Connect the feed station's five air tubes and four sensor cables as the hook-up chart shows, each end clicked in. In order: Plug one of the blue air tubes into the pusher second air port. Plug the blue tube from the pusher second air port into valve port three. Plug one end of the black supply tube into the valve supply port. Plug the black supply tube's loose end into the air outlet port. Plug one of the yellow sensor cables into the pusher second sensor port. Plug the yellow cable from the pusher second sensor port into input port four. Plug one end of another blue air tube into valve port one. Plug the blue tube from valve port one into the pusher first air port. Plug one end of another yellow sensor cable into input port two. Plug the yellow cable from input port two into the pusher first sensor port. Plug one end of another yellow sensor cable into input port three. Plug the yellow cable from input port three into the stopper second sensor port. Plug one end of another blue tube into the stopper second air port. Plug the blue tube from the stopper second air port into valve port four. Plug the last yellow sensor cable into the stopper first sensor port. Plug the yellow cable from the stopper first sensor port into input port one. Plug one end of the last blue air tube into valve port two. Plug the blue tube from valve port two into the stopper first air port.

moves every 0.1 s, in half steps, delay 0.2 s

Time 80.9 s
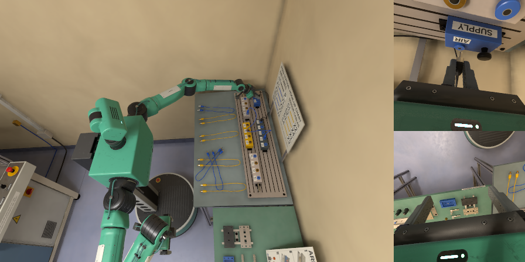C556 R443736270500600500500500600110e390719204 L583804518573569504496499600013e455743497

L497498499
hold
hold
L495502498500500494500
L494506496500500485500
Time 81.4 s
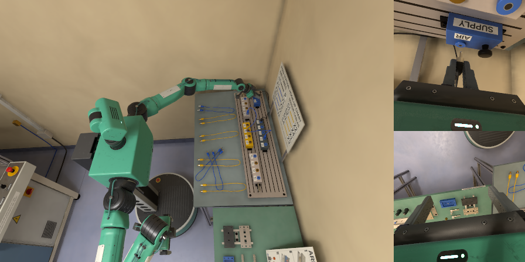C556 R443736270500600500500500600110e390719204 L584803518573569504496499600013e455742498

L494504496501500482500
L494500496499500483500
L494500496499502481500
L492500497501502482500
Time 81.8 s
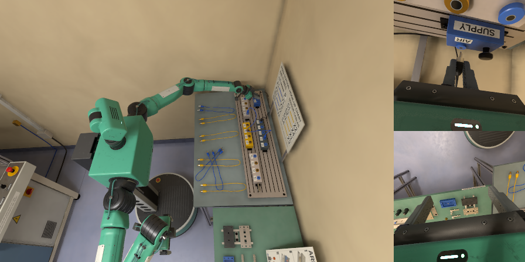C556 R443736270500600500500500600110e390719204 L583804517579561504495499600013e452744500

L494504496500500489500
L495506498
L495506498
L497504499
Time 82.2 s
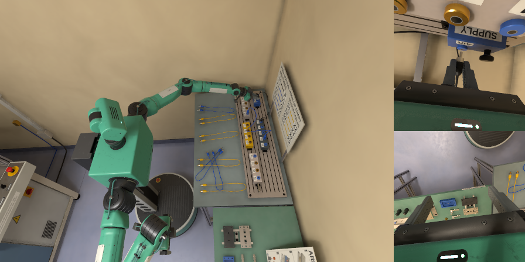C556 R443736270500600500500500600110e390719204 L583805517584554503496500600013e448746503

L502502499
L502502499
L501502497
L497502497
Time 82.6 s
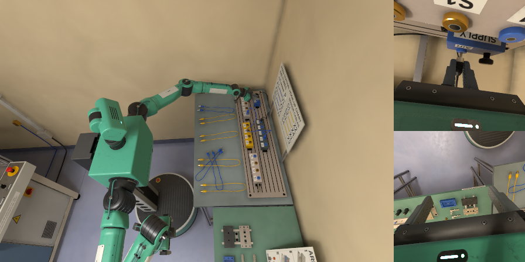C556 R443736270500600500500500600110e390719204 L583806517584554503496500600013e448748502

L497504497
L497506497
L497506497
hold
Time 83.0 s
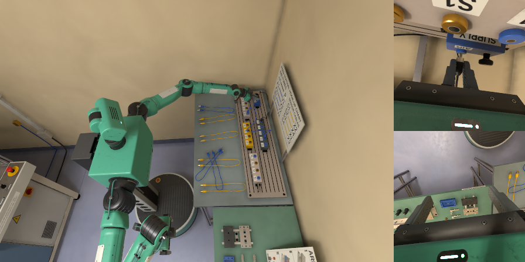C556 R443736270500600500500500600110e390719204 L583806517585553504496500600014e449748501

hold
L498506496
hold
L498508496
L498512496
L498516496
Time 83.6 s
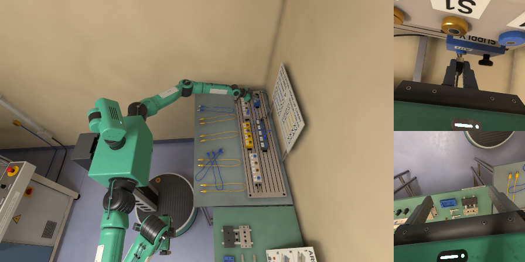C556 R443736270500600500500500600110e390719204 L583807517585553504496500600014e449749501

L497518497
L498522496
L498526496
L498528496
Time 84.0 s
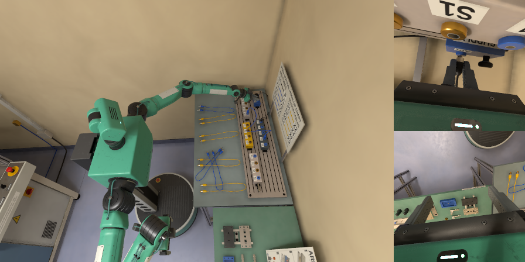C556 R443736270500600500500500600110e390719204 L583808517585552504495500600014e449750501

L498530496
L497530497
L497534497
L498540496
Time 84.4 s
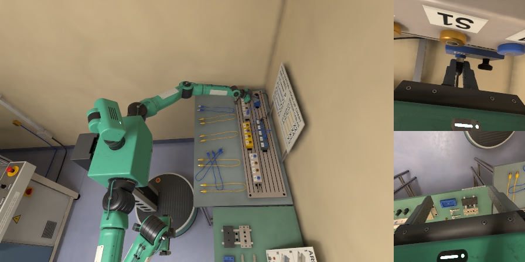C556 R443736270500600500500500600110e391719204 L583809517586552504495500600014e449752500

L498544496
L502504504498500501500
hold
hold
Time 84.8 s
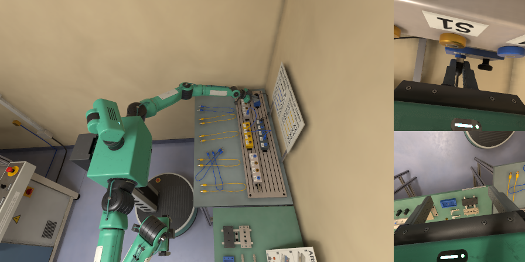C556 R442736269500600500500500600110e391719204 L583809517586550504495500600014e449753499

hold
hold
hold
L502500504
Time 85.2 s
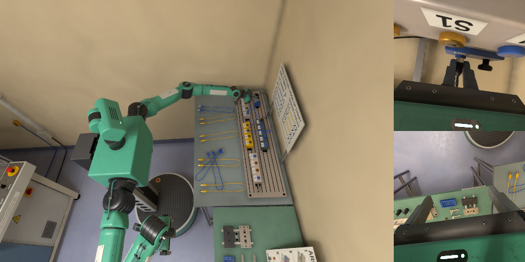C556 R443736270500600500500500600110e390719204 L583809517586551503495501600014e449752500

L502498504
L502500504
L502502504
hold
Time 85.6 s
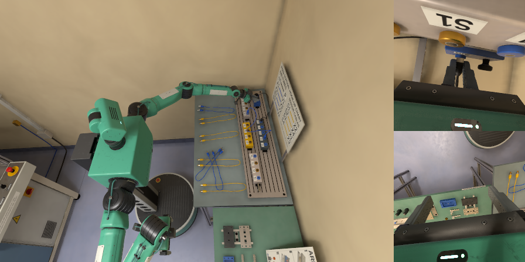C556 R443736270500600500500500600110e390719204 L583809517586551503496501600014e449752500

hold
hold
L498500501500500500500
hold
hold
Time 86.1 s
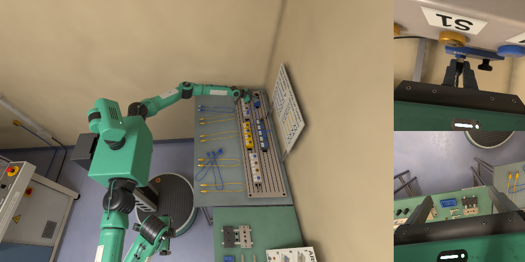C556 R443736270500600500500500600110e390719204 L583809517586551503496501600014e449752500

hold
L497498499
hold
hold
hold
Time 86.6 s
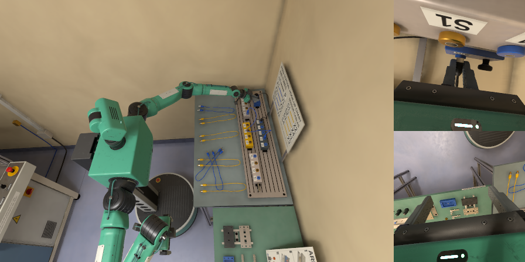C556 R443736270500600500500500600110e390719204 L583809517586551503496501600014e448752500

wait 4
L498500501500500500518
L499500503
L490490502
L478476500
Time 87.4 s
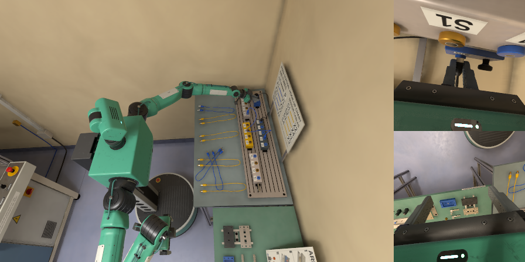C556 R443736270500600500500500600110e390719204 L583809517586551503496501600014e448752500

L461456499501502502500
L448442495500502506500
L438430496498500512500
L432424491498500516500
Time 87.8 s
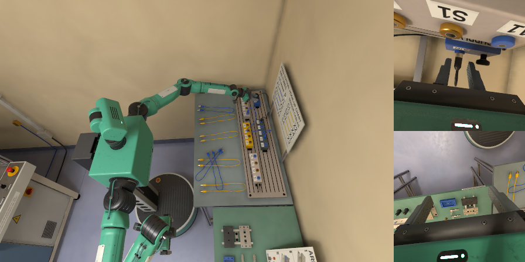C556 R444736270500600500500500600110e390719204 L579805518586552503496501600032e444747506

L425430481499500524500
L419440471500500530500e453448532
L419460460499498535500
L422482452498498538500
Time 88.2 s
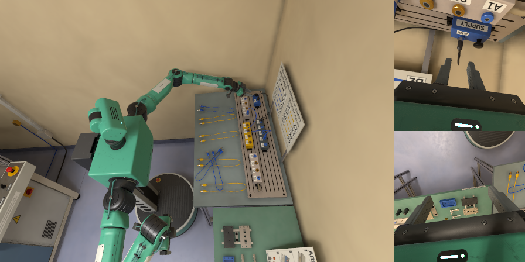C556 R443736270500600500500500600110e390719204 L566790516579561503496501600032e431735517

L423496445497500540500
L425500444497500540500
L425502444497498540500
L425502444497498540500
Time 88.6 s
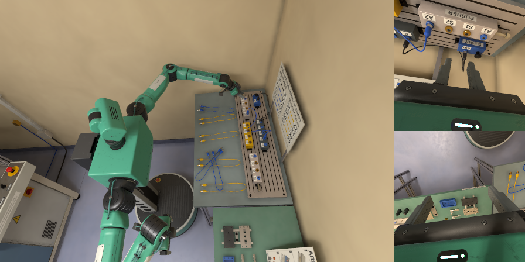C556 R443736270500600500500500600110e390719204 L549785507561579503494500600032e425728521

L425502444497498540500
L425502444497500540500e513488495
L424502443496500538500e517490493
L424502443496498538500e518492492
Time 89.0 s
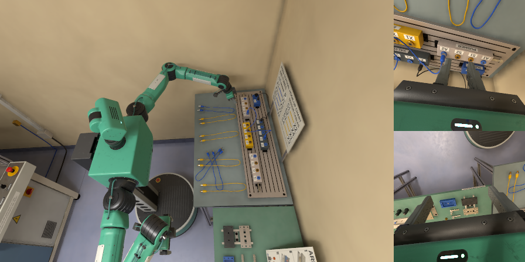C556 R443736270500600500500500600110e390719204 L534786496536593503492500600032e425726521

L425504444497498540500e524494490
L425506444495498541500
L424510443495500541500
L424518443495500539500
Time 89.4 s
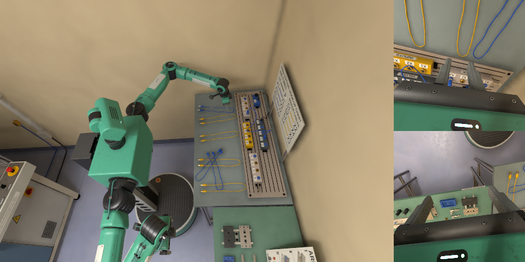C556 R443736270500600500500500600110e390719204 L518787484510600501491500600032e427724520

L425526444495498539500
L425532444495498539500
L424536443495500541500
L423538445497498540500e531518481
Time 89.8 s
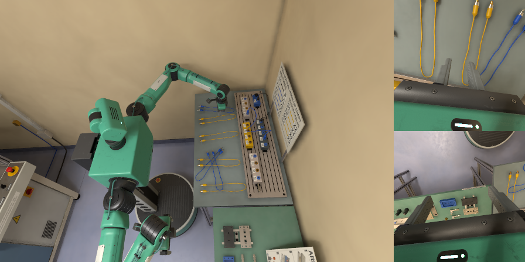C556 R443736270500600500500500600110e390719204 L503791473482598498489500599032e431725518

Re502498499 L423540445496498538500e529518481
L424540447494498537500
L429544449496498536500
L435546453496498532500
